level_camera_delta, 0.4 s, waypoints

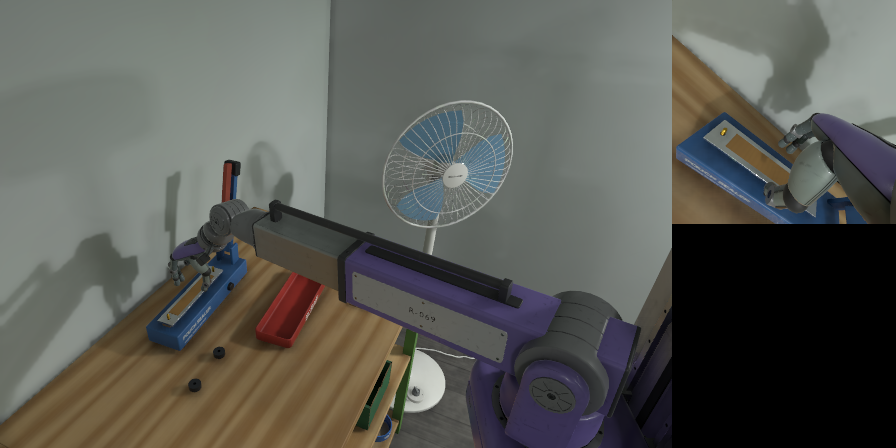R -305 764 880, 0 100 0, -94 0 35, 52, tips 15 14 122, 24 81 123, 6 81 123, -9 31 78, -18 32 70. Base. Camera 860, 2 56 83, 100 -4 0

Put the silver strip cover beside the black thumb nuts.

R498529500500500500501t500500500i500500500m500500500r500500500l500500501 B500500500
